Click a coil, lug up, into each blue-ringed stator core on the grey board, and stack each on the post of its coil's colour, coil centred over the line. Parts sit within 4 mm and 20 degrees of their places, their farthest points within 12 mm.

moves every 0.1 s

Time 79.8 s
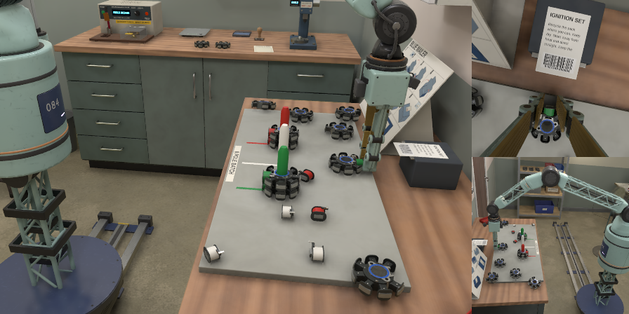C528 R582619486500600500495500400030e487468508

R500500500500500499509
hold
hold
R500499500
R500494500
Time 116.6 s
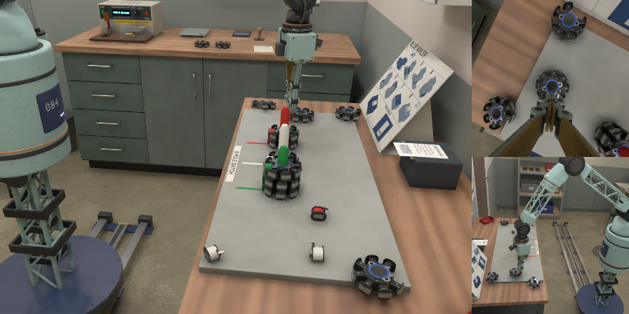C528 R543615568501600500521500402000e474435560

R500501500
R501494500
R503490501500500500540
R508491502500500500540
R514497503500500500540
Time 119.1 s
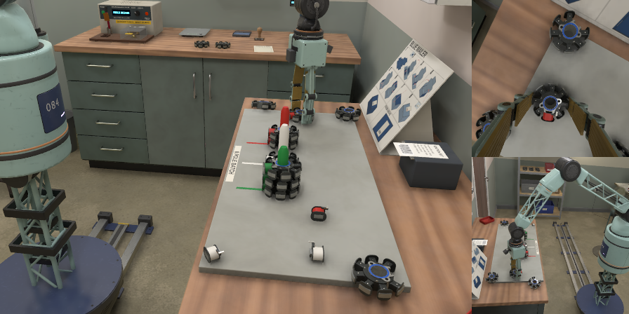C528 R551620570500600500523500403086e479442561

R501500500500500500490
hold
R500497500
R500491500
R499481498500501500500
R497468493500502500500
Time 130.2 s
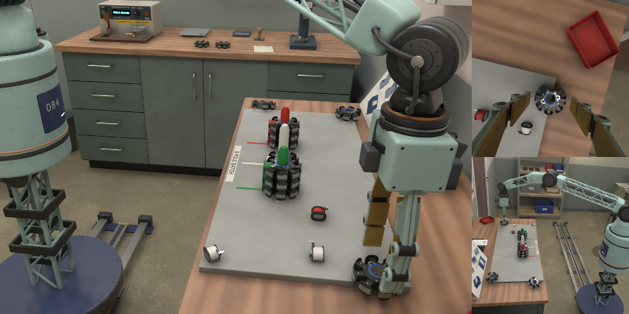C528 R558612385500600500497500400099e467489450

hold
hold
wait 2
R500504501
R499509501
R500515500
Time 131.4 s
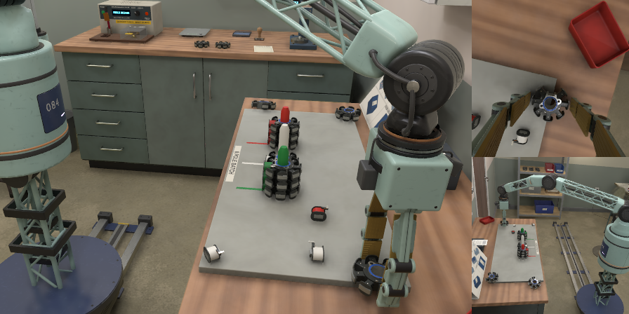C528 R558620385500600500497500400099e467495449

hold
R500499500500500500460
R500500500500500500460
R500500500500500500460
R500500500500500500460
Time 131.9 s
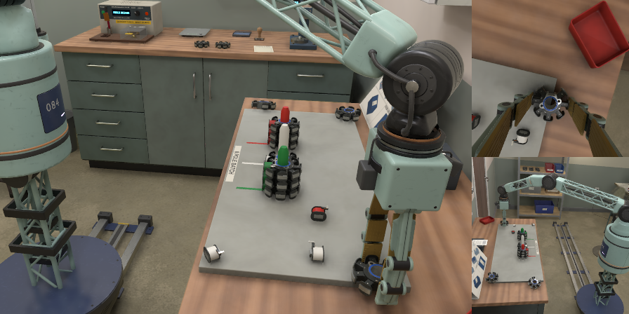C528 R558620385500600500497500400087e467495449

R500500500500500500490
R500500500500500500490
R500499500500500500490
R500495500
R500490501
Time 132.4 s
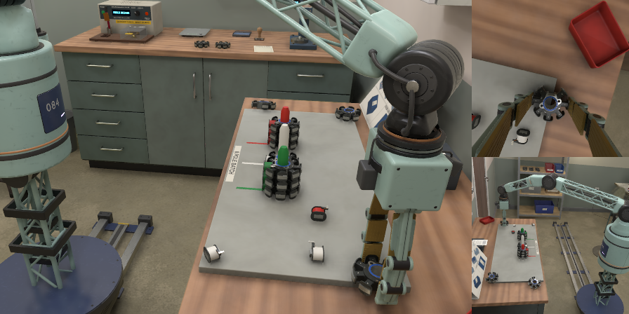C528 R558619385500600500497500400086e467494449

R500489505
R501492510
R501497521
R502498532500500501500
R502498542
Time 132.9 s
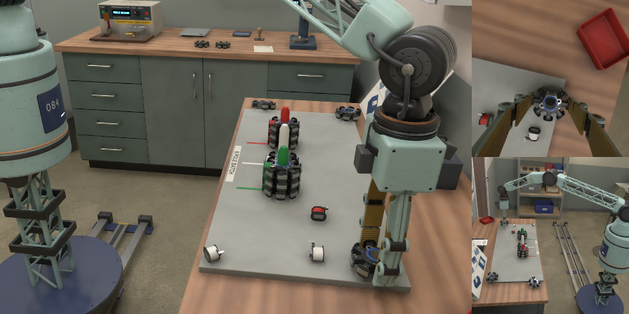C528 R558616393501600500497500400086e468484454

R503499546
R502499540
R502501529
R501504515
R500507506
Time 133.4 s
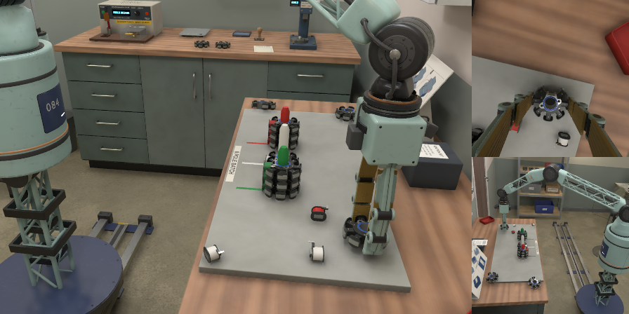C528 R559617411500600499497499400086e471474464

R500506501
hold
hold
hold
R500502500
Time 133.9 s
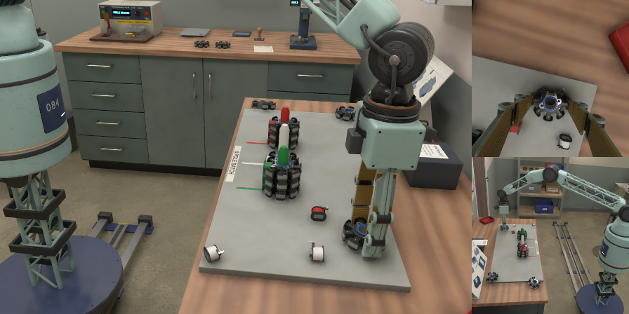C528 R559618411500600500497500400086e471475463

R500504500
R500504500
R500502500500500500513
hold
R500501500
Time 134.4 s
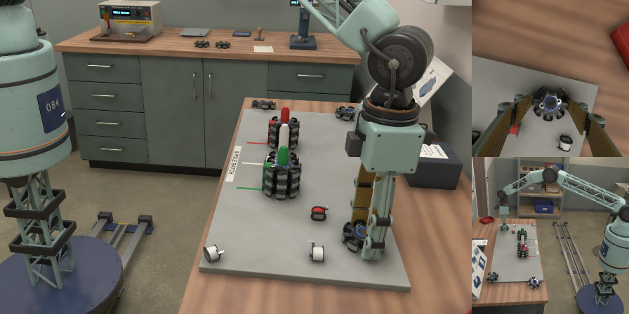C528 R559620411500600501497501400089e472476463

hold
R500500500
R500495500
R500489500
R500482500
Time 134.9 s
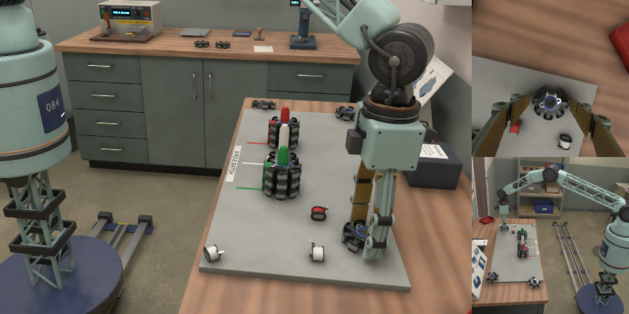C528 R559618411500600500497500400099e471475464

R499479499500500500460
R493483496500501500460
R486490491500501500460
R477497485500502500460
R470499480500503500467
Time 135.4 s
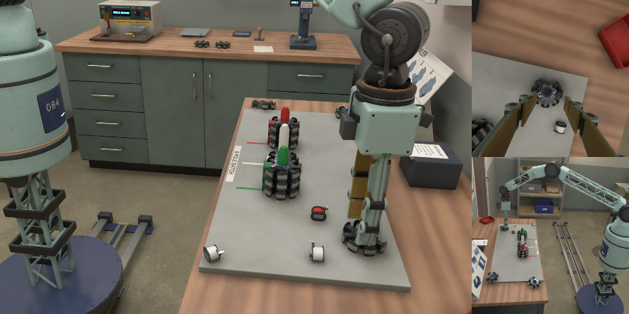C528 R554611408500600500495500400062e467466462

R467501479500504500500
R470500480501504501500
R478502486
R487503491500501501500
R495502497
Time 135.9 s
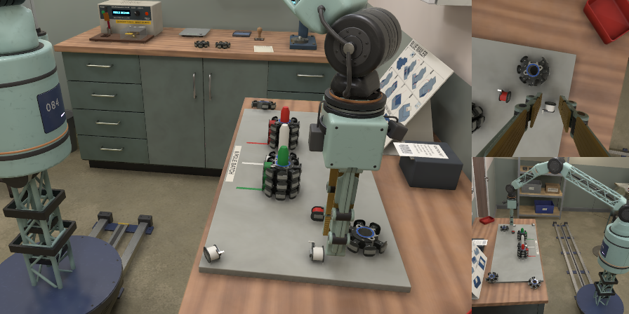C528 R541611399501600501490501401043e460461455

R498500499
hold
R500500500
R500501500
R500505500500501500500
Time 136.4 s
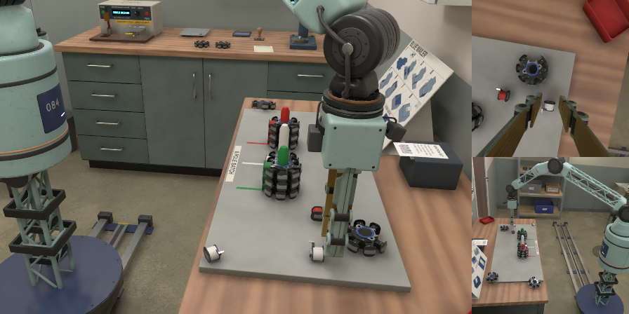C528 R540612399500600500490500400043e460461455

R500508500500502500500
R500514499
R500518500
R499515500
R500509500500500500460
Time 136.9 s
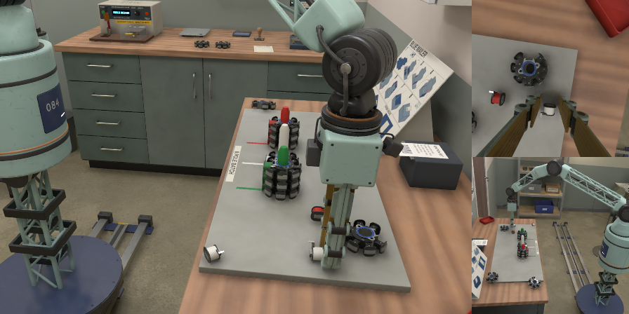C528 R540619399500600500488500401043e462465454

R500502499500500500460
R501501500500500500460
R500500500500500499465
R500500500
hold
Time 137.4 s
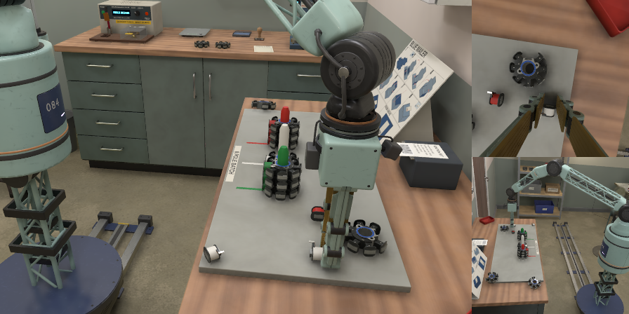C528 R540619399500600500488501401030e462466454

R500499500
R500494500
R501487500
R505479502499499501500
R511475504
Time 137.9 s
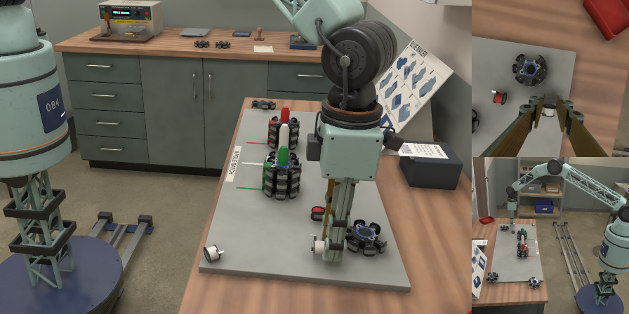C528 R541614399501600500489500401030e461462455

R523481508498499502500
R534490512497498502500
R547499517496496502500
R554501520495496502500
R552504519495496501500
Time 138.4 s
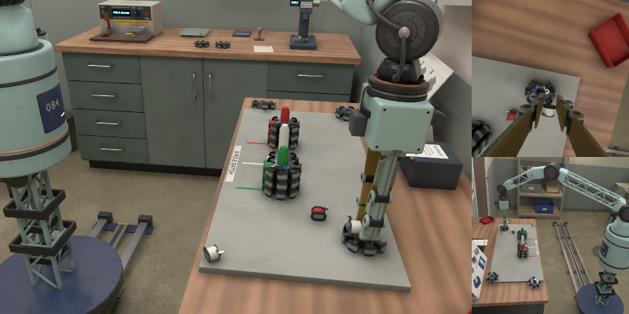C528 R560608406496600496493495400030e471474464

R544508516495497500500
R530509510496498499500
R519508506498498499500
R509506503
R503503501
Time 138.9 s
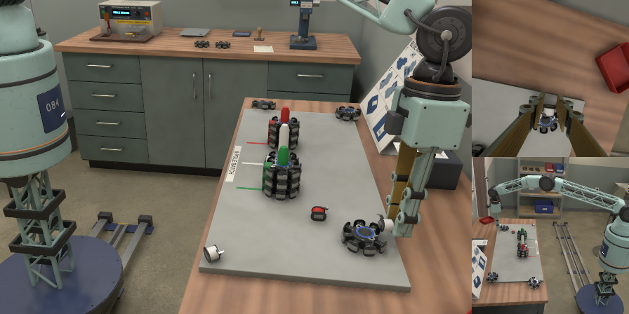C528 R574612411495599490497490401030e479490470

hold
hold
R499504500496499500500
R498508501492498501500
R497508502492499501500
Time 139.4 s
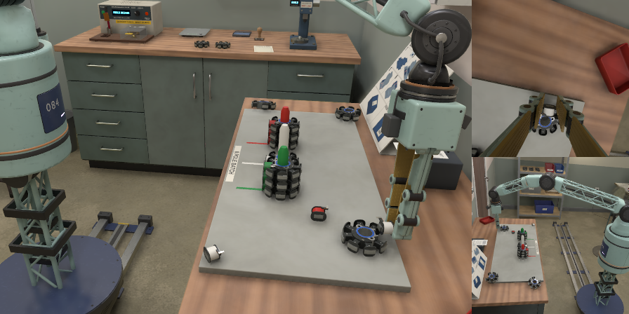C528 R574613411496599486499486401030e479487472

R497506502494500500500
R497504501
R498502502
R499502502
R499502503
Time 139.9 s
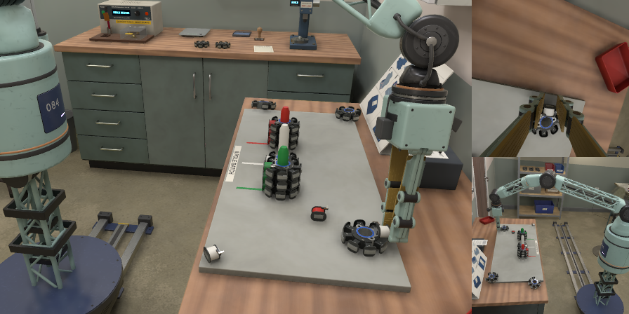C528 R573616412496598480499480402030e480483475

R499501502503500501500
R500501501506500501500
R500502500509500500500
R500502500510500499500
R499504499510500498500
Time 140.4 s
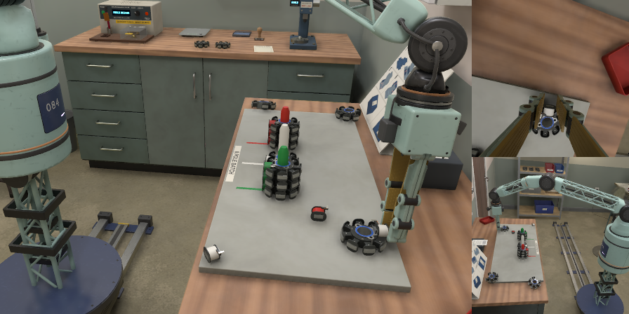C528 R573616412495599491499491400030e479489470

R499505498509500497500
R500505498506500497500
R500505499503501497500
R500505500501501497500
R499502500500500498510
